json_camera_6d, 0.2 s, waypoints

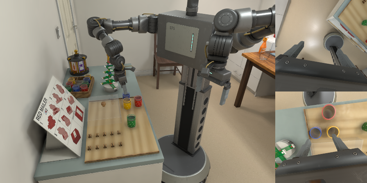R -88 -16 1317, 16 81 56, 29 50 -81, 72. L 294 14 821, 1 85 52, -55 -43 72, 110. Base. Camera 801, -1 -85 -52
{"right": {"position": [-0.088, -0.016, 1.317], "rotation": [0.943, -0.295, 0.156, 0.292, 0.501, -0.815], "gripper": 0.072}, "left": {"position": [0.294, 0.014, 0.821], "rotation": [-0.836, 0.297, -0.462, -0.549, -0.430, 0.717], "gripper": 0.110}, "base": [0.000, 0.000, 0.000]}

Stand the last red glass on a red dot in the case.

{"right": {"position": [-0.032, -0.007, 1.308], "rotation": [0.896, -0.380, 0.229, 0.402, 0.476, -0.782], "gripper": 0.072}, "left": {"position": [0.294, 0.014, 0.821], "rotation": [-0.836, 0.297, -0.462, -0.549, -0.430, 0.717], "gripper": 0.110}, "base": [0.000, 0.000, 0.000]}
